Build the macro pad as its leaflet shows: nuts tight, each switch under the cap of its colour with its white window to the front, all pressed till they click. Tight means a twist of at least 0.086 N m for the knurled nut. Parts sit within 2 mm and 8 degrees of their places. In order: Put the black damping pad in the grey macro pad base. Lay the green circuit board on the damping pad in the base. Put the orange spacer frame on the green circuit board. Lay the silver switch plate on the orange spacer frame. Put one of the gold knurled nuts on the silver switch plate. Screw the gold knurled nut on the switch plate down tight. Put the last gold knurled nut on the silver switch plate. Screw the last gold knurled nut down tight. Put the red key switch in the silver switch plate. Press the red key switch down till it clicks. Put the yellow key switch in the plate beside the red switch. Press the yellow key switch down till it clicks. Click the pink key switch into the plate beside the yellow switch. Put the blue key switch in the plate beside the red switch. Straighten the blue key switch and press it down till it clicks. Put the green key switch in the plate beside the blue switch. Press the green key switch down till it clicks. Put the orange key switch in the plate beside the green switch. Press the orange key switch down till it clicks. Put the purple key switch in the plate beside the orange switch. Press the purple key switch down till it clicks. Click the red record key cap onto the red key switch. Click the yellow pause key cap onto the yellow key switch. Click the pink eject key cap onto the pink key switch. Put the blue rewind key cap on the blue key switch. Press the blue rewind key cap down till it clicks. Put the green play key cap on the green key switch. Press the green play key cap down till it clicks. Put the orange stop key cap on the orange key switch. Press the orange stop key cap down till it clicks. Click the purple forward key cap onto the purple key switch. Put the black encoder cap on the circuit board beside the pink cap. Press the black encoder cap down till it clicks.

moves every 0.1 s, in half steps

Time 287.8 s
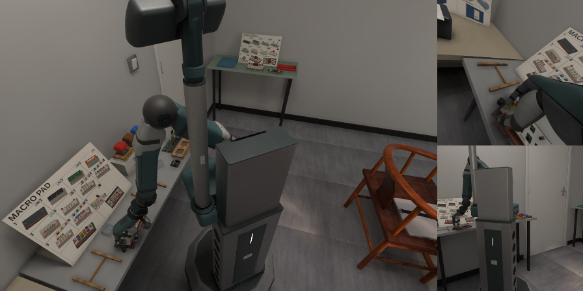C541 R408727364504599487403501475014t515524624i517564624m506543574e457591394

R486500514i497513502
R490502515500504500500i497511501
R493502518500504500500i497510501
R494502523500506500500
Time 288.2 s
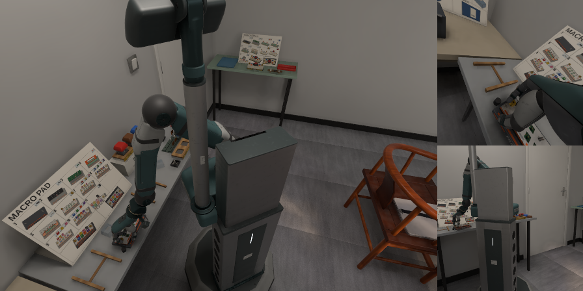C541 R406727366504599487403501477018t515524624i516572626m506543574e456591395

R494500526500506500500i496505500
Ri496502500
Ri496499499
R497502510i497498499
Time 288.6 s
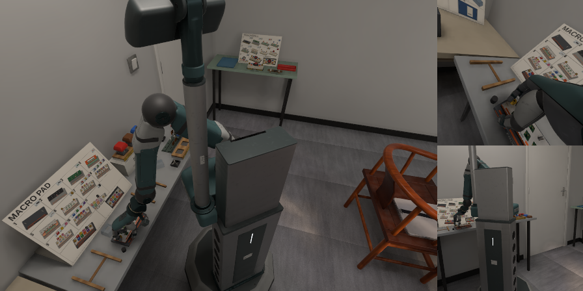C541 R406727368503599487402500478020t515524624i515576627m506543574e456591396

Ri497496499
Ri498496499
Ri498495499
Ri498494499
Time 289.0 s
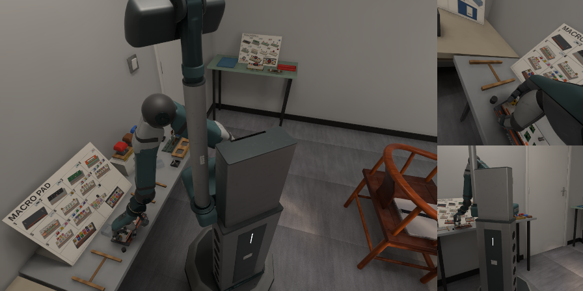C541 R405727368503599487402500478019t515524624i515574626m506543574e456591396

Ri498493499
Ri499493499
Ri499493499
Ri499493499
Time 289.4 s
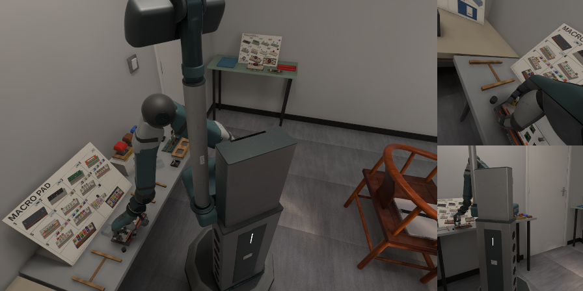C541 R405727368503599487402500478017t515524624i515571626m506543574e456591396

hold
hold
R499488504i500501500
R500476503i500503500
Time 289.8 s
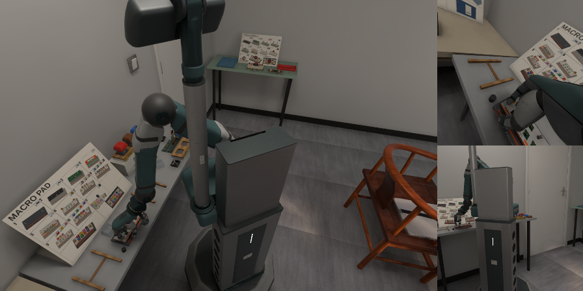C541 R405726369504599487402501479015t515524624i515566625m506543574e456591396

R499472502
R500476500
R500486500
hold
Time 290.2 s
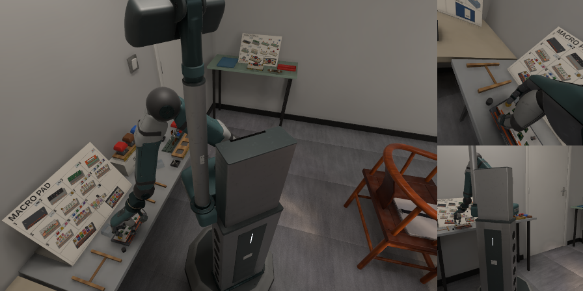C541 R405722369503599487402501479016t515524624i515569625m506543574e459587398

hold
hold
Rt500499501i500503501
Rt500491502i500511502
Rt500479502i500523502
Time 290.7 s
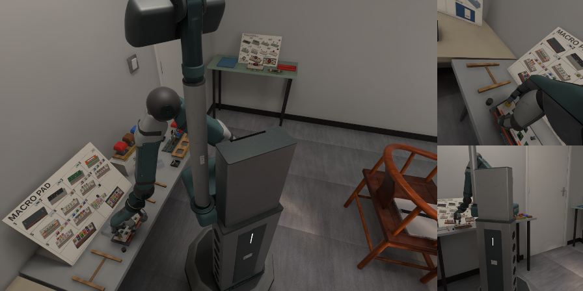C541 R405722369504599487402501479020t515522625i515572626m506543574e459587398

Rt500470499i500528499
Rt500472497i500526496
hold
hold
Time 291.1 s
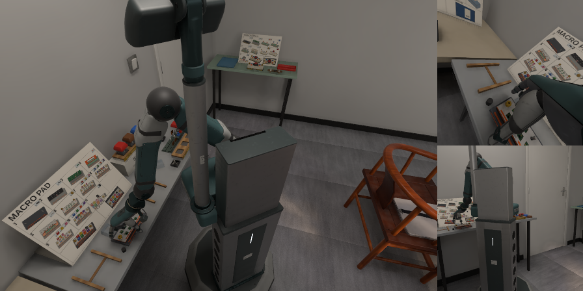C541 R405722369504599487402501479067t515491624i515604624m506543574e459587398

hold
hold
R498500499503494503500t500510501i500490502
R496502499508488506500t500516500i500482497
R491504498512480507500t500515499i500483497
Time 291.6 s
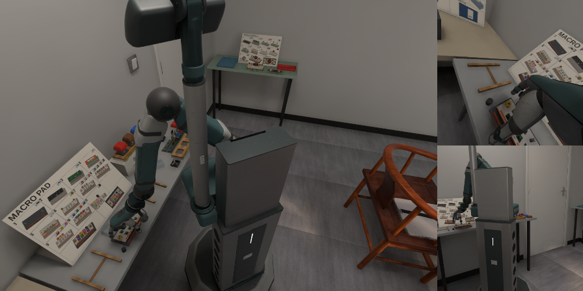C541 R405722369502599489403499475057t515497624i515596625m506543574e459588398

R490504499515476510500t500511494i500486488
R488504498518472513500t500511487i501488486
R488506498520470514500t501510485i502489488
R490506497520470514500t501511488i501490494
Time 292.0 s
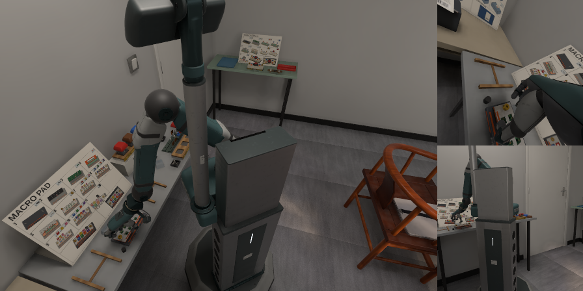C541 R402723369496600500409496459034t515511616i516578611m506543574e458589397

R490506497520470514500t501510494i500496499
R490506499520470514500t500503498i500500499m500500499
R490506499520470514500t500504499i500497500m500500501
R488506498520472514500
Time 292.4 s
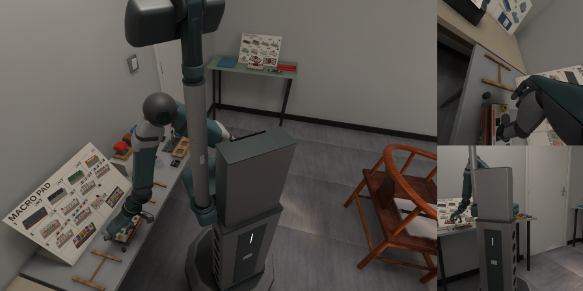C541 R399724370483598514422495438023t516520607i516573608m506543574e457591395

R490506497520472514500m500500501
R491506498520472514500t500502500
R491506498518476513500t500500499i500498499m500500499
R493504499514480509500t501502499i501496498m500500497
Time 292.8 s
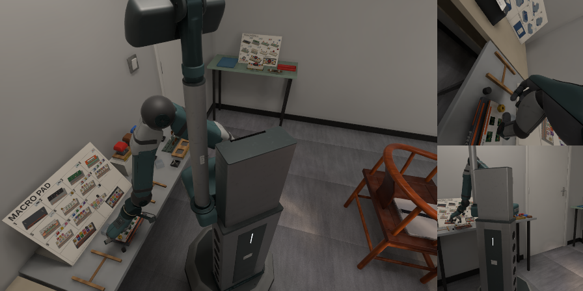C541 R397725370472593522434497425018t516523607i517570608m506543575e455592394

R496502499510486506500t501500500i500499500m500501500
Rt501501500i500501500m500500501
R500500500502498501500
hold
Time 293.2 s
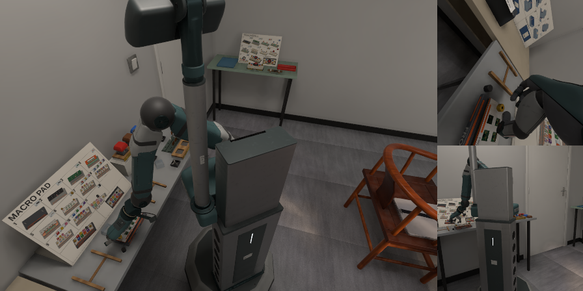C541 R396725369466591525441500420016t517524606i517569607m506543574e455593394

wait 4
R499512502t500501500i500499500
R499524502t500503499i501497499m500500498
R499526502t499500500i500499500m500501500
R500522500t500502500i500498500m500500499
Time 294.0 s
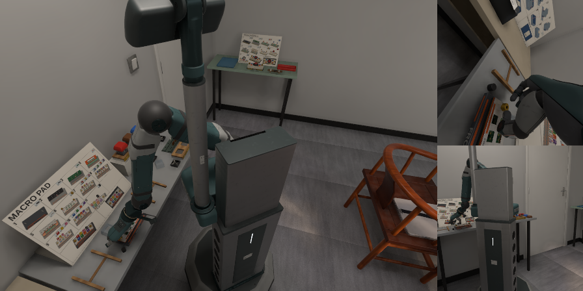C541 R396729370466591525441500420014t517526605i518567607m506543573e453596393

R500512500t500500501i500500501m500500501
Rt500502500i500498500m500500499
Rt500501500i500499500m500500501
Rt500501500i500498500m501500500
Rt500504500i500495500m500500501
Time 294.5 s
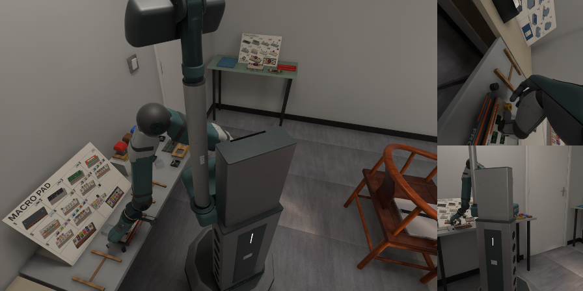C541 R396731370466591525440500420012t517527606i517566607m506543574e452597392

R501498498
R501498498498502499500t501504500i501495500
R500498500487518487500t500501500i500495500
R496498502478538476500t500497500i500495500
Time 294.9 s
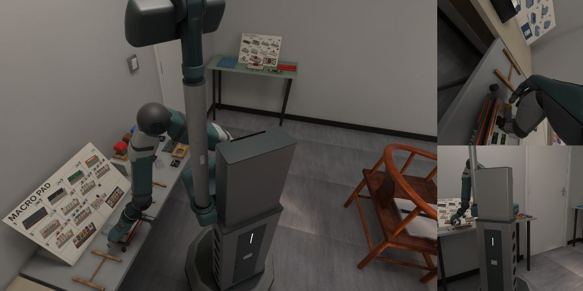C541 R396731369468591525439500421007t517531606i518561608m506543574e452597393

R496498502472546471500t500497500i501495500
R497500503472548474500i501495500
R499500504471548478500i501495500
R499500507470548483500t500505498i500496497m500500499
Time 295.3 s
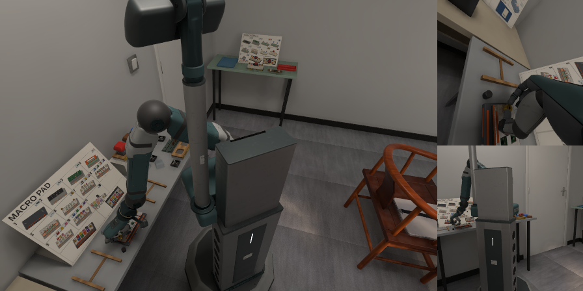C541 R396731369494599510414500448007t518528606i519556609m506543574e452596395

R501502506469548487500t501513495i502489492m500500497
R502502507468548489500t502520491i504483487
R503504505466548490500t503521489i505480485m500500497
R502504504464548493500t503522487i505477483m500500497
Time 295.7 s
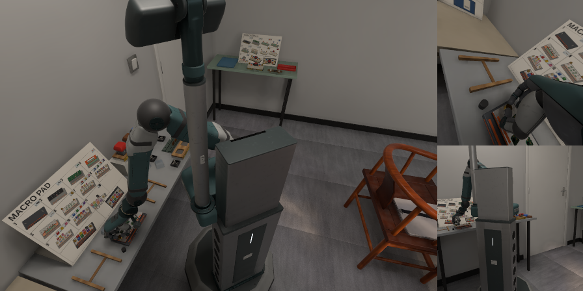C541 R396730369502599487402500481003t517532606i518557609m506543571e451596396

R503506505461548496500m500500497
R503508505462546499500m500500497
R502508504474530499500m500500497
hold
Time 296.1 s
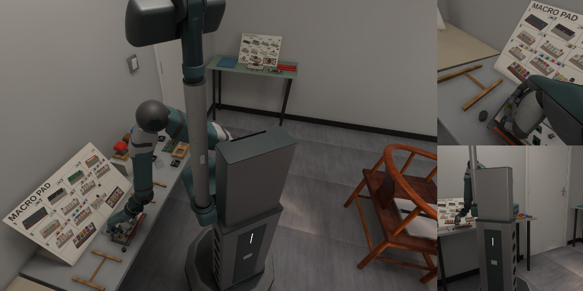C541 R397730369496593463401500511003t518533607i519557609m506544567e450598397

Ri505476482m500500497
hold
hold
R500500500500500500500m500501498
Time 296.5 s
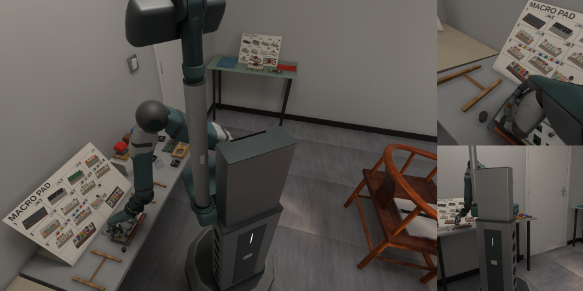C541 R397730369496593463401501512003t518533607i519557609m506544565e449598397

hold
hold
hold
R500500500500500500500
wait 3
Rt501517491i503482488
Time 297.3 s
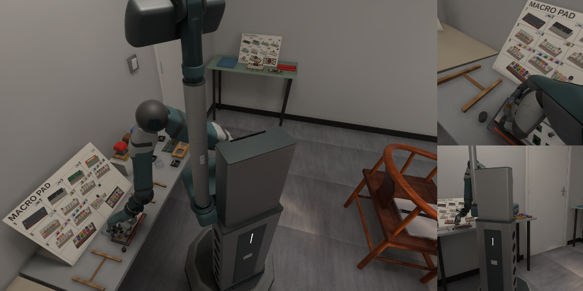C541 R396730370496593463401501512003t518532608i519557610m506545563e450597397

R501504498t500505497i501494497
R501508498500498503500t500499500i500501500
Rt500496500i499504500
R501508498t500494500i499507500m500500501
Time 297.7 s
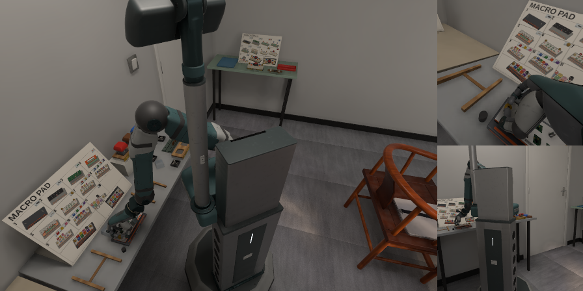C541 R397731369496593463401500511006t519530608i519559610m506545563e449598397

Rt499491500i499511499m500499505
Rt499496499i499507498m500498507
Rt499501499i499503499m500499507
R500500500506494499500m500500506
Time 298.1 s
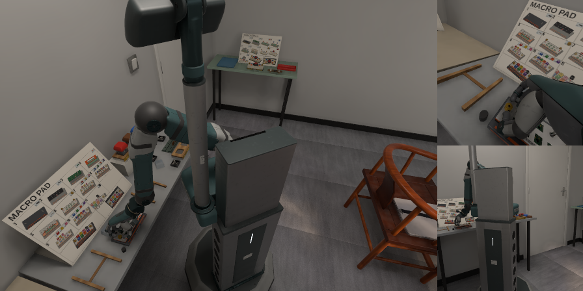C541 R397731369496593463401500511014t518526607i517567608m506543570e449598397

R500498497521474500500i500499500m500501504
R498496496538454501500
R497496495544444503500m500500502
R498498493543442508500m500500501
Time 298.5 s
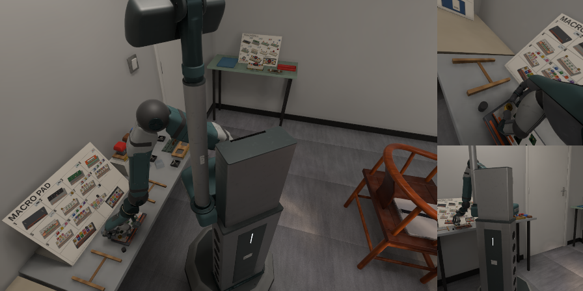C541 R396731369502599488402499479012t517528607i517567608m506543574e451597396

R501498496541442511500
R501498496540442515500
R502498494537442521500
R505500494535442524500
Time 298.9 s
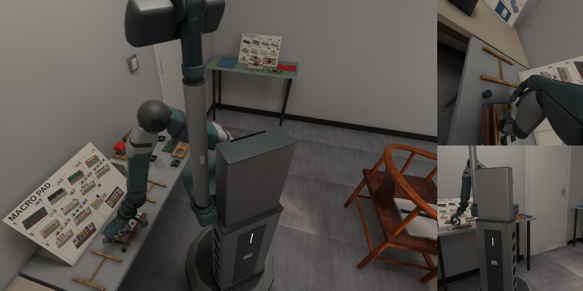C541 R396731369489598514419499441012t517528606i517567608m506543574e452596395

R507500495535442530500
R505500497531448531500
R503502497519468521500
R501502498508488509500
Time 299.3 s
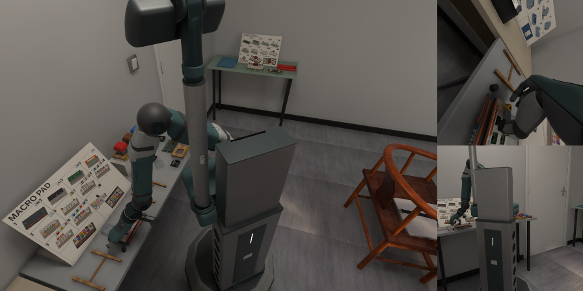C541 R396730369467591525440500420012t517528606i517567608m506543574e452597392

hold
hold
Rt500505500i500495500
hold
Ri500495500
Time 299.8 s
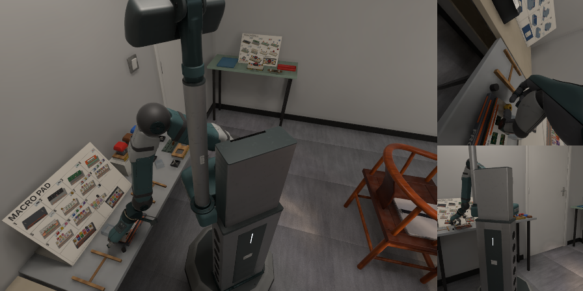C541 R396731369466591525441500419008t517530607i518563608m506543574e452597392

Rt500499500i501494500
Rt500497500i501494500
Ri501494500
Ri501494500
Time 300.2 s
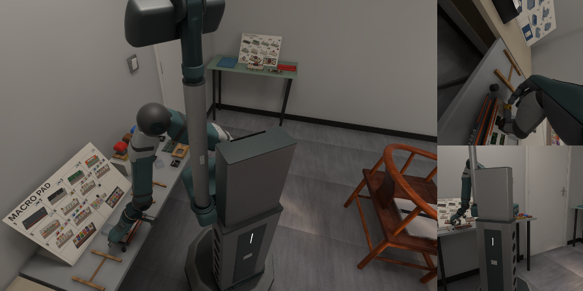C541 R396731369466591525441500419006t517529607i519557609m506543574e452597392

Rt500501499i500499499
Rt501511496i501491494m500500498
Rt502519491i503484488m500500497
Rt503522488i505480484m500500497
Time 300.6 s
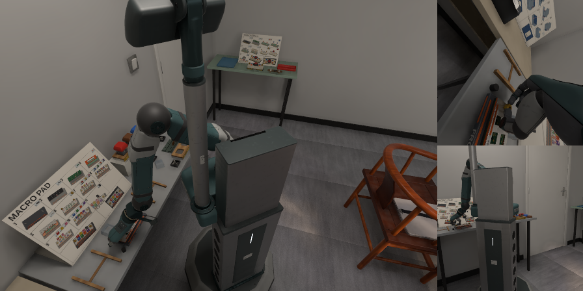C541 R396730369466591525441500419004t517532607i518557609m506543572e452597392

Ri505479483m500500497
R498500499497504497500t503523486i505476482m500500497
R497500500486522486500m500500497
R496500502476538475500m500500497
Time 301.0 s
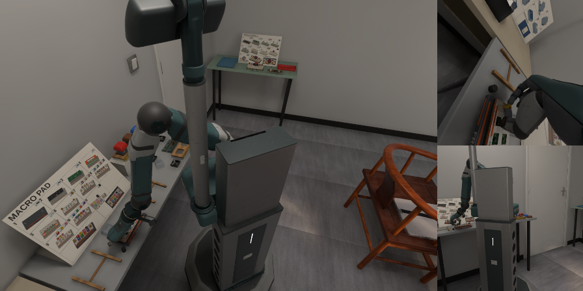C541 R396730369474594522433499426003t516532607i519557610m506544568e452596393

R495502503472546471500
R495502503471548476500m500500497
R496502505470550480500
R496502505469550482500m500500497
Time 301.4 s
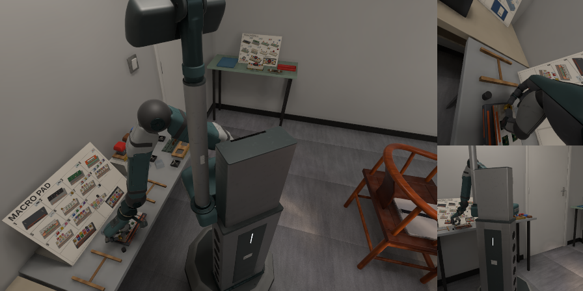C541 R396730369494599510414500448003t515533607i519557610m506544565e452596395

R498504506468550486500
R499504504468550489500
R501506506465550492500t505522485m500501499
R502506504464550493500
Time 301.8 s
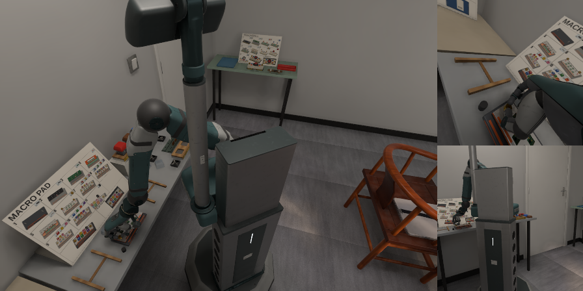C541 R396730369502599487402499481003t516533607i519557610m506544564e451596396

R502506504461550496500
R502508504462544499500
R502506501476528501500
hold
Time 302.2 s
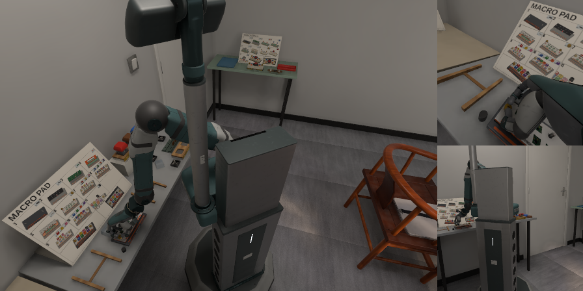C541 R397730369496593463401500511003t516533607i519557610m506545563e449598397

R500506500
hold
hold
R500500500
hold
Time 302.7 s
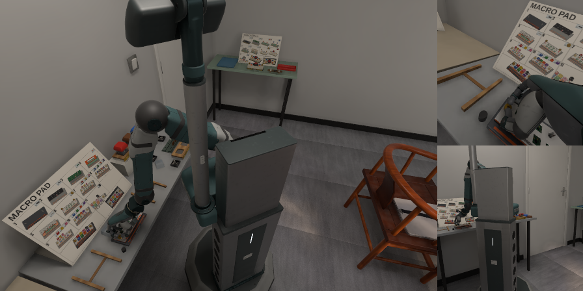C541 R397730370496593464401500511003t516533607i519557610m506545563e449598397

hold
hold
R500500500
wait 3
Rt505521487i505478483
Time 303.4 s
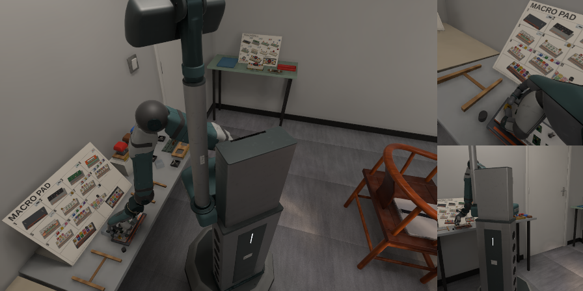C541 R397730370496593464401500511003t517533608i519557610m506545563e449598397

R500502500t502510495i502489494
R501506498t500499500i500501500
Rt500497500i500503500
Rt499495501i499505500
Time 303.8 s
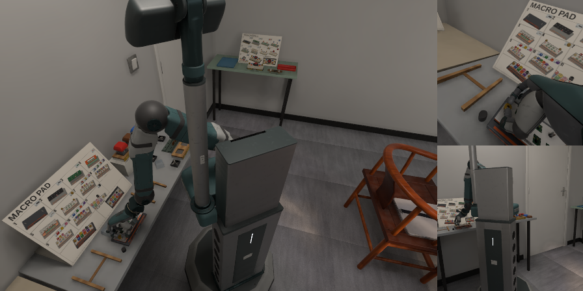C541 R397731370496593463401500511006t517531607i519559610m506545563e449598397

Rt499491501i498511499m500499504
Ri498509498m500499507
Rt501500498i499505498m500498507
Ri500500499m500500506
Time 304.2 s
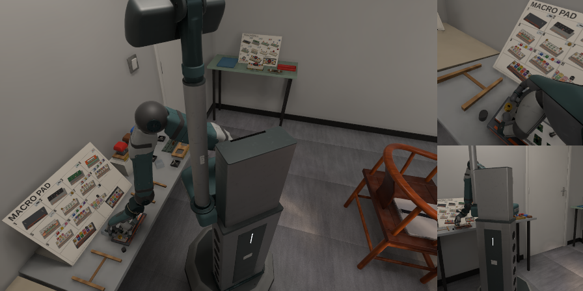C541 R397731369496593463401500511015t517525607i517568608m506543570e449598397

R500500497513484500500m500500505
R498498496534462500500
R497496495544446503500i500499500
R499496494545442506500
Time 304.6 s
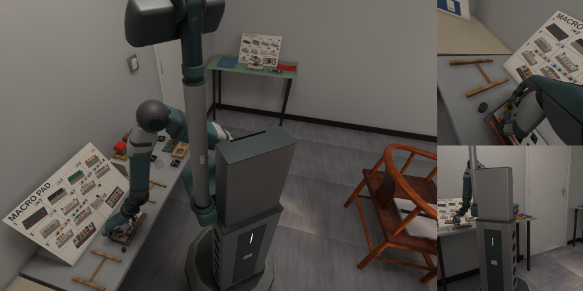C541 R396731369502599485402499483012t517528606i518566608m506543574e450597396

R499498494542442509500
R499498494538442514500
R501498496537442518500
R504500495536442522500
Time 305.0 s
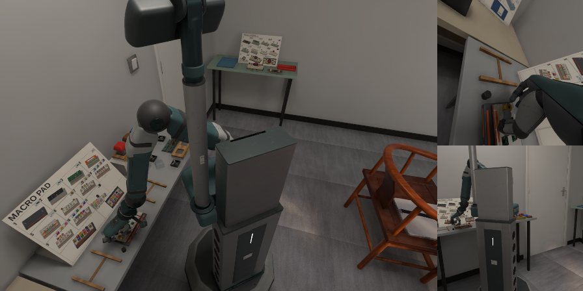C541 R396731370494599510414500448012t517528606i518566608m506543574e452596395

R505500494535442527500
R507502495534444534500
R504500498525460526500
R503500500511482512500
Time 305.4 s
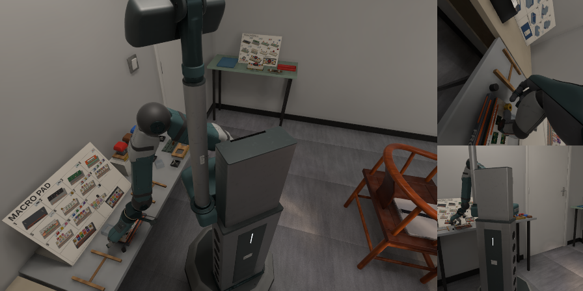C541 R396730370467591525440500420012t517528606i518566608m506543574e452597392

R498498499503496503500
hold
R500500500t500502500i500498500
Rt500504500i500495500
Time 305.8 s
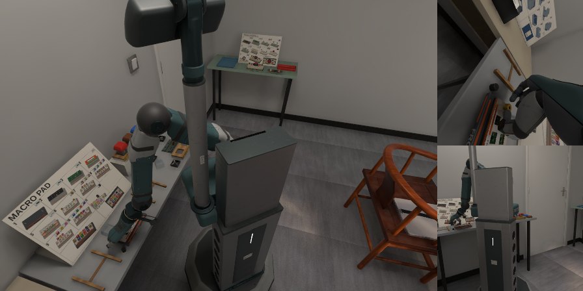C541 R396730369466591525441500419011t517528606i518565608m506543574e452597392

Rt500504500
Rt500504500i500495500
Rt500499500i501495500
Rt500497500i501495500
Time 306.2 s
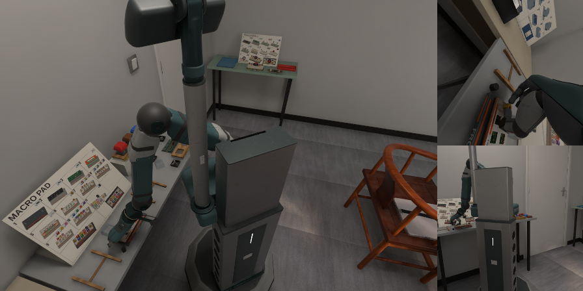C541 R396730370466591525441500419005t517531606i518559608m506543574e452597392

Ri501495500
Ri500497500
Rt501507498i501495497m500500499
Rt502516493i503488491m500500497
Rt502523488i504481485
